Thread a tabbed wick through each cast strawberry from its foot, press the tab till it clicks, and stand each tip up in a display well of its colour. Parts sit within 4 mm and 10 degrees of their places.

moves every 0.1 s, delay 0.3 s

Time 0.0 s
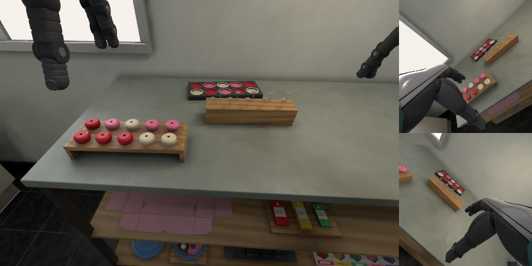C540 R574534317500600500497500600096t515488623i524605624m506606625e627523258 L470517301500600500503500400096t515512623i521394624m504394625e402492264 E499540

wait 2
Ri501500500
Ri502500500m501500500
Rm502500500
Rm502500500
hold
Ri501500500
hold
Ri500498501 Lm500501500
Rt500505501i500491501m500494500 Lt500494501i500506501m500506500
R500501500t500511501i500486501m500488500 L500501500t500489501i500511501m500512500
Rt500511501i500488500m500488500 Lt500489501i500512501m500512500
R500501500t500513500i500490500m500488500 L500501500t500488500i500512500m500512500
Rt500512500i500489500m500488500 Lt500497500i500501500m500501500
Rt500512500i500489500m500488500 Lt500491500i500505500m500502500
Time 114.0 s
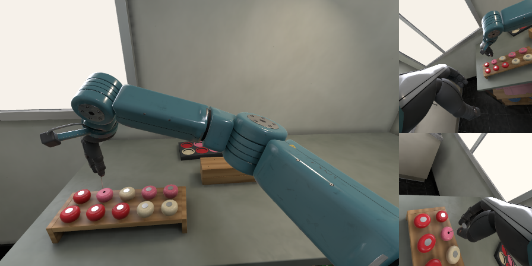C524 R437570346500600500435500576006t515536624i523557625m507557624e524541326 L435523271500600500557500418066t515493624i521413626m504413625e398499203 E466524

R499516499
R499519498
R499520497e503508502
R499519498e503507501
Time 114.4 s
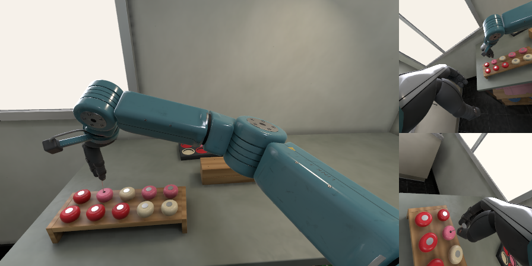C524 R437574346500600500435500576006t515536624i523557625m507557624e524543327 L435523271500600500557500418066t515493624i521413626m504413625e398499203 E466524

R499515500
R499508499
R500503499
hold
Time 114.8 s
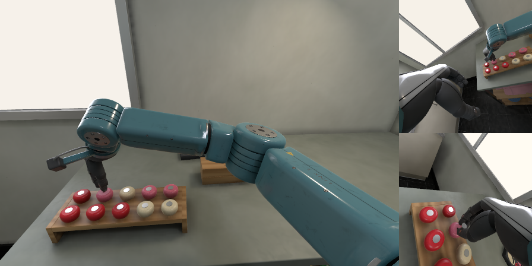C524 R437582345500600500435500576006t515536624i523557625m507557624e525546327 L435523271500600500557500418066t515493624i521413626m504413625e398499203 E466524

hold
R500499500
R499498501t500496500i501505501m500505501
R498498503t500487500i501513501m500513501
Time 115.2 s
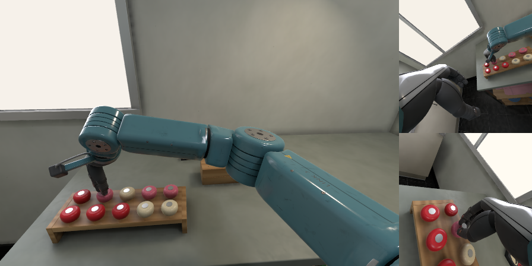C524 R436584345500600500435500576006t515536624i523557625m507557624e525548327 L435523271500600500557500418066t515493624i521413626m504413625e398499203 E466524

R496498505t500482501i500518501m500518501
R492498509i500515500m500515500
R489499512t500491500
R490500512
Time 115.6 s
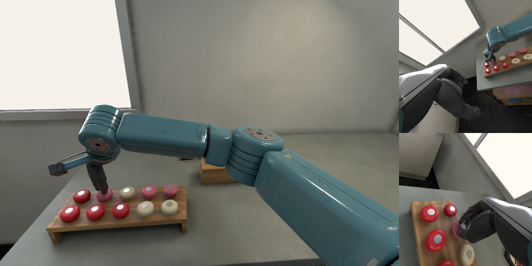C524 R436584346500600500435500576015t515532624i524562625m507562625e524547327 L435523271500600500557500418066t515493624i521413626m504413625e398499203 E466524

R492501509
R496505505
R499509502
R500515501
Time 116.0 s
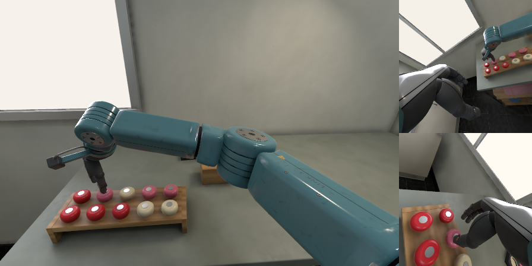C524 R432584350501600499435501576044t515517624i524576625m507577625e520547325 L435523271500600500557500418066t515493624i521413626m504413625e398499203 E466524

R500523501
R501523500
R501523501t500501501
R501523502501500500500
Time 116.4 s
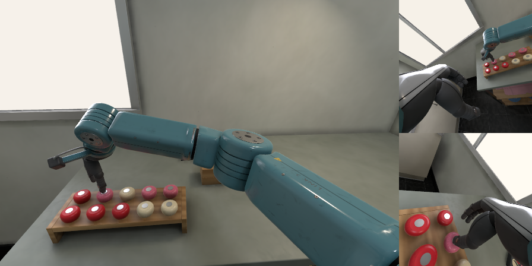C524 R430585352500600500435500576045t515516624i524577625m507577625e518548325 L435523271500600500557500418066t515493624i521413626m504413625e398499203 E466524

Rt501500502
hold
R501521502t502500502
R501510502
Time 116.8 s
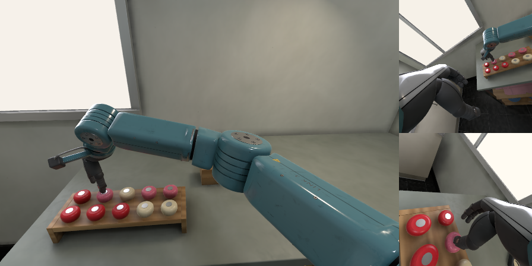C524 R430585352500600498435501576045t514517623i524577625m507577625e518548325 L435524271500600500557500418066t515493624i521413626m504413625e398499204 E466524

R501497502
R502480501t502499501e503486502
R506463499t501499500
R517457496502501501500t500499499
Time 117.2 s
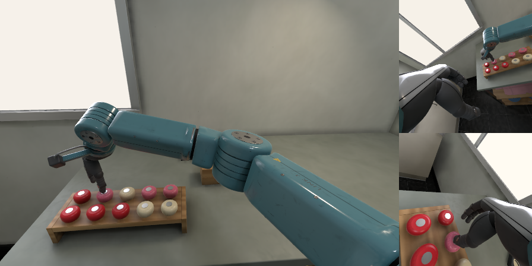C524 R431584351501600498435502576044t515518625i524577625m507577625e518548325 L435523271500600500557500418066t515493624i521413626m504413625e398499203 E466524

R528461493501502500500t499500499
R539472491500502500500
R547482489500502500500
R550489488499503500500e545495510
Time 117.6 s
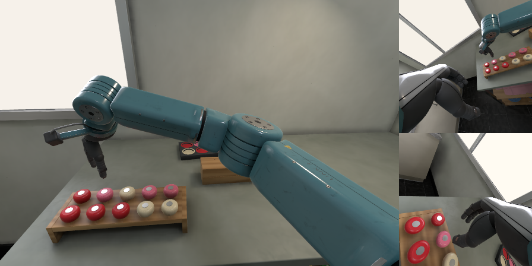C524 R436570350500600500436499577045t516517625i524577625m507577625e521541326 L436523271500600500557500418066t515493624i521413626m504413625e398499203 E466524

R551492487499504499500
R552493487499503499500
R551493488499503499500
R550493488499503499500
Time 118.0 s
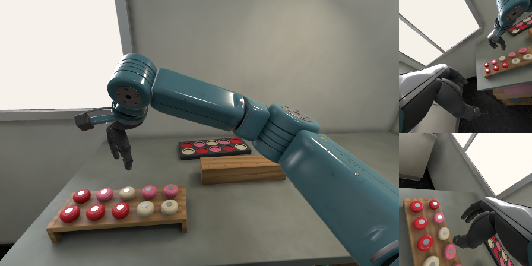C524 R456562346499600501439499579045t515517625i524577625m507577625e538538331 L435523271500600500557500418066t515493624i521413626m504413625e398499203 E466524

R547493488
R537495491499501499500
R526496494499501499500
R513498497
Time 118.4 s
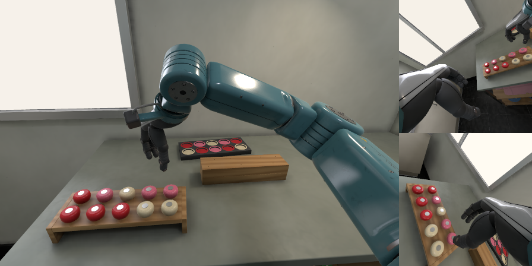C524 R478559341499600501442499582045t515517625i524577625m507577625e557538332 L435523271500600500557500418066t515493624i521413626m504413625e398499203 E466524

hold
hold
hold
Lt500501500i500499500
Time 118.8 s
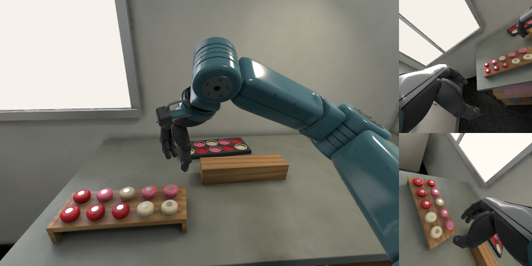C524 R487557339500600500443500582045t515517625i524577625m507577625e567538331 L435523271500600500557500418066t515493624i521413626m504413625e398499203 E466524

Lt500505500i501494500m500497500
Lt500511500i502489500m501491500
Lt501512500i502484499m502485500
Lt500513499i502490499m502484500
Lt500509498
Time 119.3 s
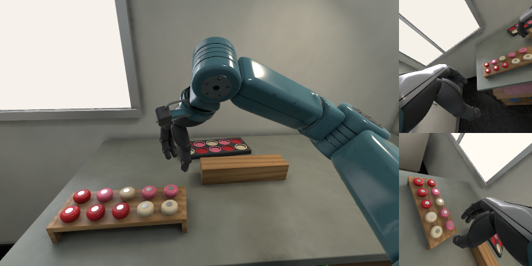C524 R487557339500600500443500582045t515517625i524577625m507577625e567538331 L435523271500600500557500418071t515496625i521409626m504411625e398499203 E466524

Li501497499
hold
hold
Rt500499500i500501500
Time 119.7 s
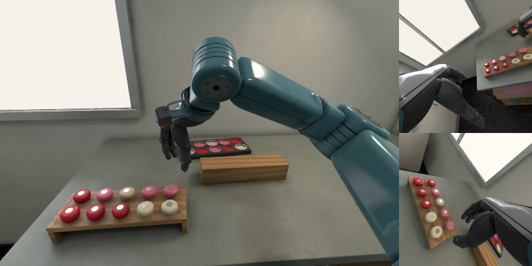C524 R487557339500600500443500582045t515517625i524577625m507577625e567538331 L435523271500600500557500418096t515511623i524397625m506394626e398499203 E466524

Rt500495501i500507502m500503501 Lt501500500
Rt500485501i499516501m499512501 Lt500500501
Rt500477499i498524499m498522501
Rt500477497i497521497m498525499
Rm498518499
Rt500492499i499505499
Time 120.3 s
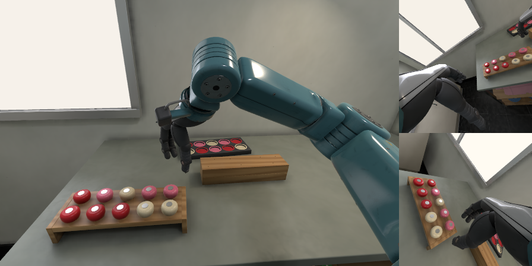C524 R487557339500600500443500582056t515511625i524584627m507581626e567538331 L435523271500600500557500418096t516512623i524394624m506394625e398499203 E466524

hold
hold
R500501500t500508501i500493501m500498499 L500501500t500492502i500507502m500503500
Rt500514501i500489501m500492499 Lt500486502i500512502m500508500
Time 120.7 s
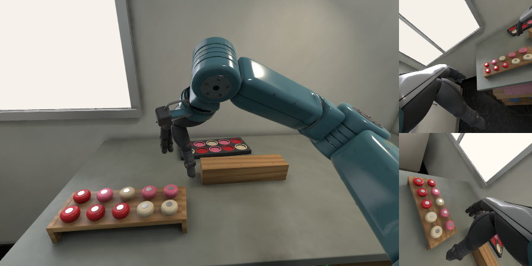C524 R487557339500600500443500582096t515489623i521605624m504605626e567538331 L435523271500600500557500418096t515512623i524394624m506394625e398499203 E466524

R500501500t500515501i500488501m500488500 L500501500t500484501i500515501m500512500
Rt500508500i500489500m500487500 Lt500488500i500511500m500512500
Rt500506500i500496500m500489500 Lt500490500i500509499m500512500
Ri500496500m500495500 Lt500488500i500510500m500512500
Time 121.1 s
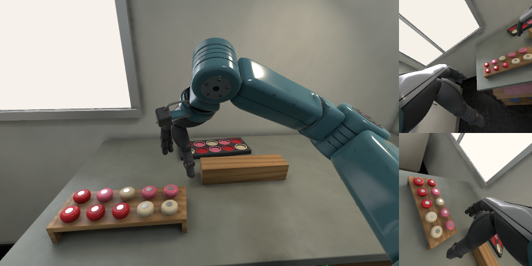C524 R487558339500600500443500582090t515495624i521599625m504603625e567538331 L435524271500600500557500418092t515506624i524400626m506397625e398499203 E466524

Rt500504500i500499500m500500501 Lt500493500i500511500m500512500
Rt500507500i500496500m500500501 Lt500496500i500505500m500511500 B503496500
Rt499500500i500499500m500498500 Lt500497500i500505500m500505500 B511488500
Rt500498500 Lm500504500 B520478500
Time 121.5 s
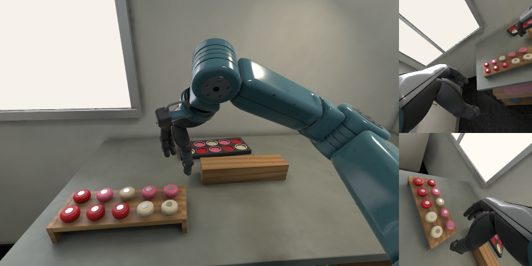C524 R487558339500600500443500582069t515505624i521590626m504589625e567538331 L435524271500600500557500418061t515490625i524415625m506412625e398499203 E466524

Rt500497500 Lt500501500i500501500m500501500 B528468500
Rm500499500 Lt500496499i500503499m500504499 B535461500
Lt500499500i500500499m501500500 B538457500
R500501501 Lt500498500 B539456501
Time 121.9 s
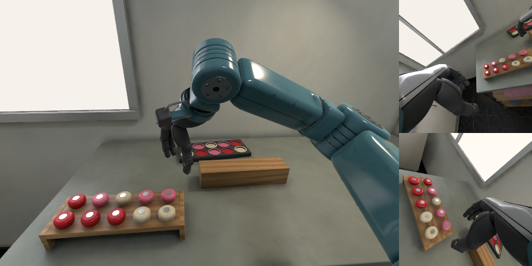C524 R487558339500600500443500582065t515508624i521587626m504588625e567538331 L435524271500600500557500418047t515485625i524423626m506422626e398499204 E466524

Li500499500m500499500 B538458501
B534463500
B527470500
B519478500
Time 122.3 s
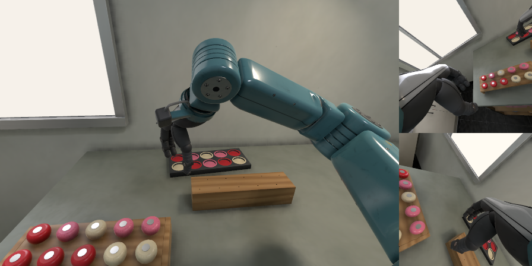C524 R487558339500600500443500582066t515507624i521587626m504587625e567538330 L435524271500600500557500418045t515483624i524424625m507423625e398499203 E466524

B510489500
hold
hold
hold
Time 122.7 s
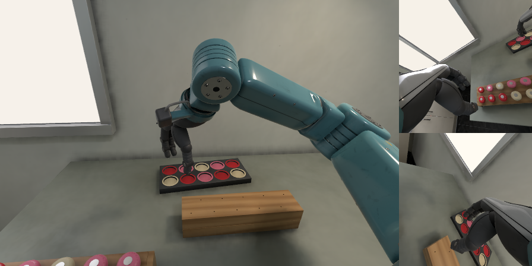C525 R487558339500600500443500582066t515507624i521587626m504587625e567538330 L435524271500600500557500418045t515483624i524423625m506423625e398499203 E466524

hold
hold
hold
hold
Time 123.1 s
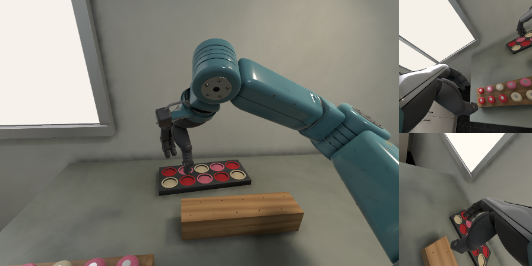C524 R487558339500600500443500582066t515507624i521587626m504587625e567538331 L435524271500600500557500418045t515483624i524423625m506423625e398499203 E466524

hold
R500499500 L500499500
R500493499e495505501 L501494499e496504510
R501485498e490507500 L502485498e495505519
R501479499e488503498 L501479499501500500500e497502521
R500478500e488499496 L500478500e499499519
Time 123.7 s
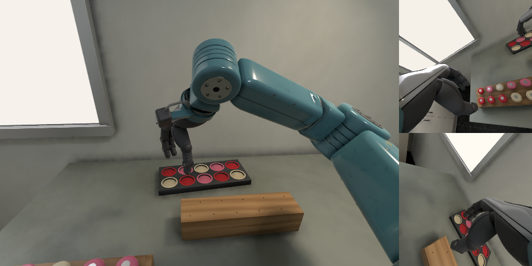C524 R487558339500600500443500582066t515507624i521587626m504587625e567538331 L435524271500600500557500418045t515483625i524423625m506423625e398499203 E466524

R499483501e489500496 L499483501e500500517
R499491502e489506497 L499491502499500500500e501502513
R499499502e491510499 L498498502e500503508
Re495507500
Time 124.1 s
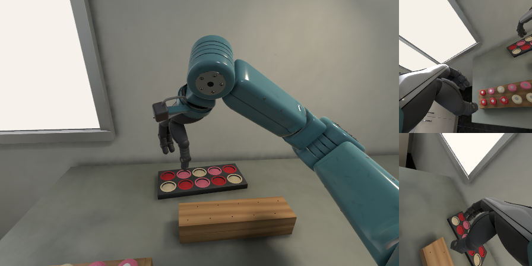C524 R485557341500600500443500582066t515507624i521587626m504587625e560547333 L434523273500600501557501418045t515483624i524423625m506423625e394507214 E466524

L500500500
hold
hold
E506505
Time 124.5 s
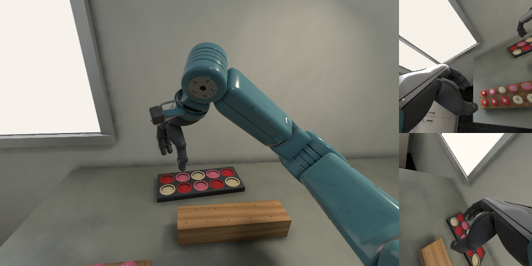C524 R484559343500600500443501582066t515507624i521587626m504587625e556553333 L432524275501600500557500418045t515483624i524423625m506423625e393512219 E466524

E527521
E552540
E567551
E560546
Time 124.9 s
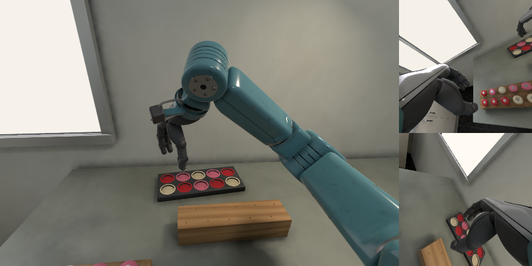C525 R484558343500600500443500582066t515507624i521587626m504587625e556553333 L432524276500600500556500417045t515483624i524423625m506423625e393512220 E467525

hold
hold
hold
hold
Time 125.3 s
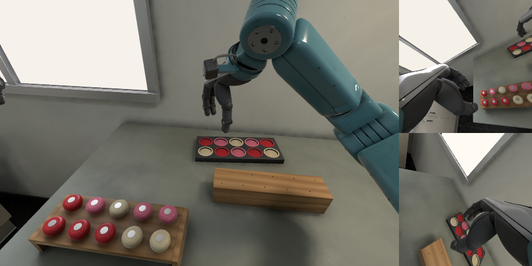C535 R513554345500600500465500594066t515507624i521587626m504587625e580549318 L446520292500600500535500406045t515483625i524423625m506423625e395507246 E481535

hold
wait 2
L501501500
L502504503499502500500
L506512509498505501500
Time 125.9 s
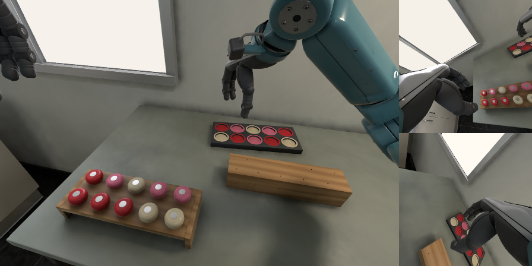C538 R520553344500600500470500595066t515507624i521587626m504587625e585547313 L450519295500600500529500404045t515483624i524423625m506423625e396506253 E484538

L510521516498509502500e504516515
L515530522497513502500e505524520
L521539525497517501500e507532524
L525547526497521501500e509539525
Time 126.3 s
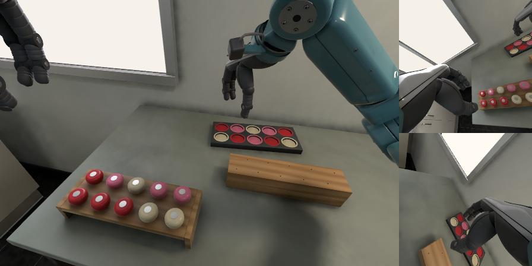C538 R520553344500600500470500595066t515507624i521587626m504587625e585547313 L452522298499600498524498403045t515483624i524423625m506423625e397508255 E484538

L530553524497523501500e510545524
L533557520498524500500e513550522
L536557515500525499500e514553518
L537555510501524498500e515554513
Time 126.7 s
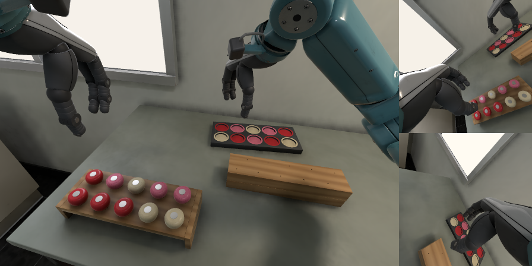C538 R520553344500600500470500595066t515507624i521587626m504587625e585547313 L461540308496600494497494400045t515483624i524423625m506423625e399521264 E484538

L536550506502522497500e516552508
L533543502503519496500e515547504
L529536499503516496500e514540501
L523527497502513497500e512531499
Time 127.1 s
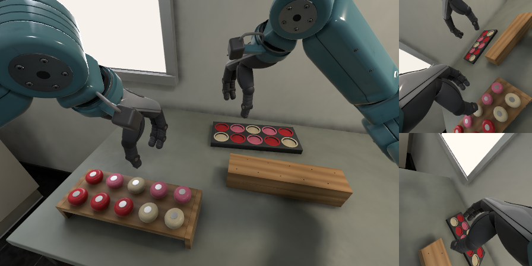C538 R520553344500600500470500595066t515507624i521587626m504587625e585548313 L477565314495600495462493408045t515483625i524423625m506423625e406543273 E484538

L517518497502509498500e509522498
L509510498
L503504499500501499500
L501500500
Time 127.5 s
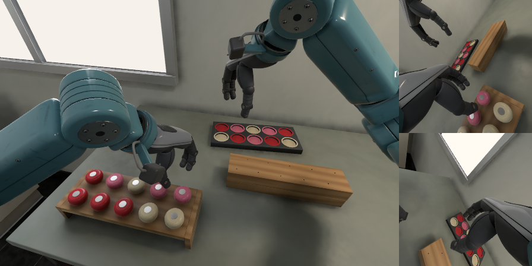C538 R520553344500600500470500595066t515507624i521587626m504587625e585547313 L488579314499600499442499419045t515483625i524423625m506423625e412561274 E484538

hold
hold
L499509500
L499519500
L499526500
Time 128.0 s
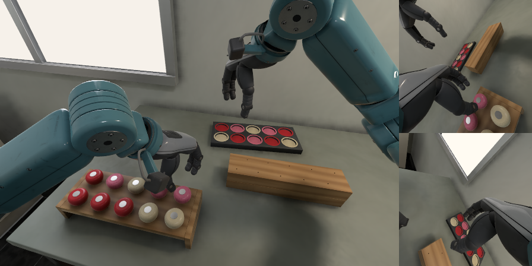C538 R520553344500600500470500595066t515507624i521587626m504587625e585547313 L490581314500600500440500420045t515483625i524423625m506423625e413564273 E484538

L499527501
L500522501
L500514500
L500506500501500500500
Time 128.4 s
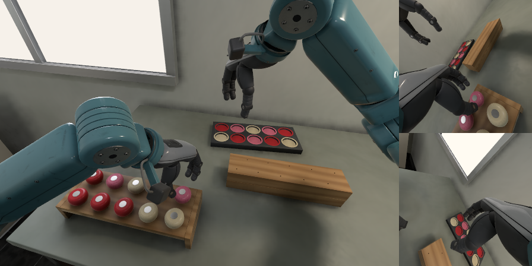C538 R520553344500600500470500595066t515507624i521587626m504587625e585548313 L490587314500600500440500420045t515483625i524423625m506423625e412568271 E484538

L500502500
hold
hold
R498496505498501502500e500493500 L500501500t500497500i500502500m500502500
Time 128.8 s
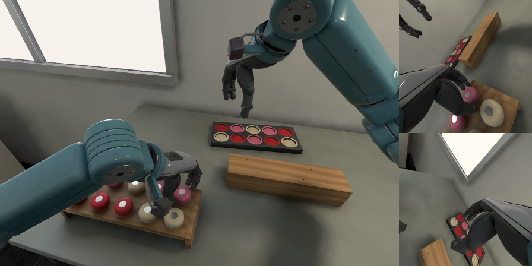C538 R520553344500600500470500595066t515507624i521587626m504587625e585547313 L490594314500600500440500420045t515483625i524423625m506423625e412572269 E484538

R497491511495502504500e499487501 L500502500t500495500i500504500m500505500
R497490513491504507500e501486500 L500502500t500495500
R497492512488505510500e500487500 Lt500501500i500504501m500505501
R499493511487506511500e502489499 Lt500501500i500504501m500505501
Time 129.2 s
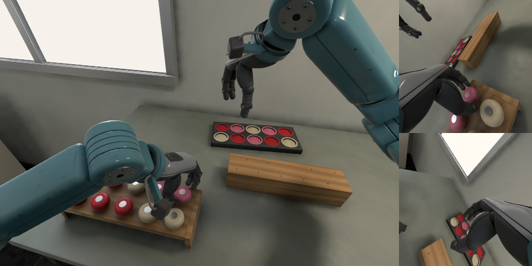C538 R519552345499600499471501596066t515507624i521587626m504587625e585546313 L490595314500600500440500420044t515483625i524424625m506424625e411572269 E484538

R499493510487506511500e502491499 Li500504500m500505500
R499494509487506511500e500495500 Li500506500m500506500
R499495509487506511500e497501501 L500499500i500506500m500501499
R499496508487506511500e497502501 L500495500t500495500i500502500m500503499
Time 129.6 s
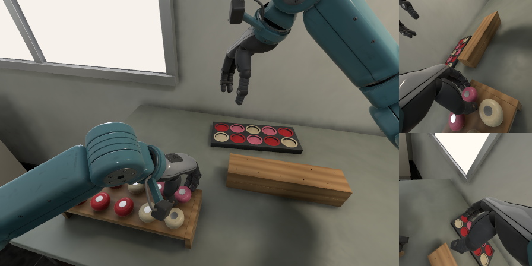C538 R518548350486597483477514596066t515507624i521587626m504587625e585541313 L490595314500600500440500420038t515482625i524429626m506430626e411572269 E484538

R499496507487506511500 L499488499t501489498i499503498m500505497
R499496507487506511500 L500476499t501486497i499504498m500506498
R499497507487506511500 L500465500
R500497506487506511500 L500456502500499497500t500487498i499506499m500507498
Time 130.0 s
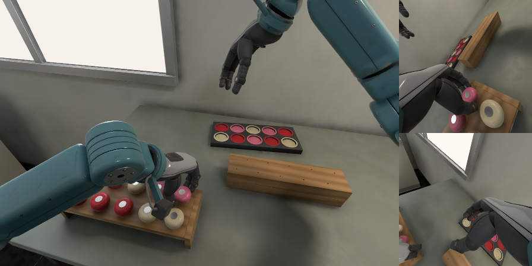C538 R516546353468588466482530594066t515507624i521587626m504587625e584540314 L490594314500600500440500420036t515483625i524432626m506432626e412572269 E484538

R500498506487506511500 L499452504500498493500
R499498506487506511500 L497456509501496489500
R499498506487506511500 L496462514502494485500
R499498506487506511500 L496469517502494483500t501486498
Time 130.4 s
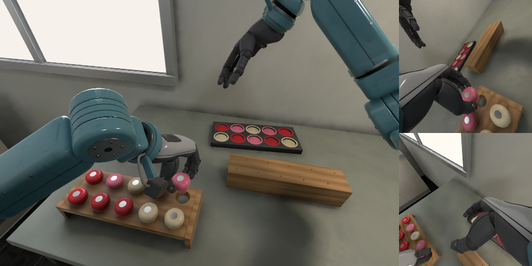C538 R515544355451573453484546588066t515507624i521587626m504587625e583541314 L490580315502600501441502420033t515480624i524432625m507432625e413565273 E484538

R499498505487506511500 L496475518502494483500t501485497i499507498m499508498
R499498505487506511500 L496479518502493483500t501483496i499508498
R499498505487506511500 L496482518503493482500m500509497
R499498505487506511500 L496484517503493482500t501488498i499506499m500507498
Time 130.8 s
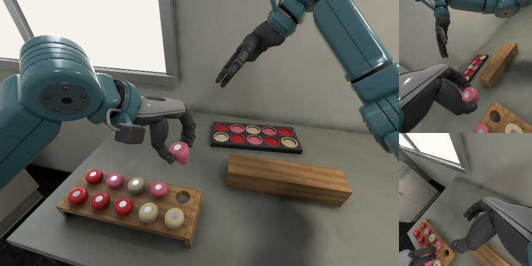C538 R514542357436554445483560578066t515507624i521587626m504587625e582544315 L489563320522597504448515416033t515481624i524432625m507433625e411561273 E484538

R498498505487506511500 L496484516502494483500
R498498505487506511500 L497484515502494483500
R498497505487506511500 L498485515502493482500t501487498
R497497505487506511500 L498485515502493482500
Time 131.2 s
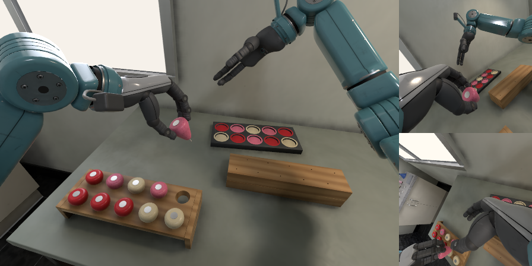C538 R514540360424531443478571567066t515507624i521587626m504587625e582547315 L488554328546588511463530412033t515481624i524432625m506433626e410566271 E484538

R496497505487506511500 L497485515503494483500
R494496504487506511500 L497484516503494483500
R493495503487506511500 L497483517502493483500e506510498
R492495503487506511500 L497482518502493483500e501503499
